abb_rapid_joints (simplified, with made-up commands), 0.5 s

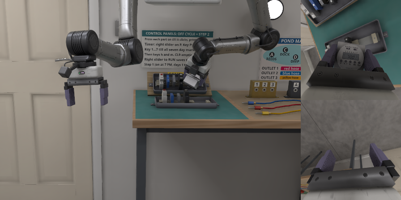R joints 18 -8 9 89 -4 -101 170, 515 -218 140, 8 9 -99, 5 -100 -9, 94. L joints -40 22 -50 129 16 -96 33, -72 53 129, -52 -23 -82, 23 89 -39, 71. Torso joints 761. Base. Camera 1403 165 377, -95 -20 -24, -21 98 2
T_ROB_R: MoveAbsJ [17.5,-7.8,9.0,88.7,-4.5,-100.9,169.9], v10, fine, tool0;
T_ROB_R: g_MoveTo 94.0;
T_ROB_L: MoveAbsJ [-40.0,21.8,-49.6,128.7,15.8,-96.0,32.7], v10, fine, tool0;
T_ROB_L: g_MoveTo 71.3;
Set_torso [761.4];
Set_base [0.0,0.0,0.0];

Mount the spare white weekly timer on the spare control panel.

T_ROB_L: MoveAbsJ [-46.3,16.4,-37.0,121.5,22.2,-103.0,50.3], v150, fine, tool0;
T_ROB_L: g_MoveTo 61.3;
Set_base [-0.1,0.0,0.0];
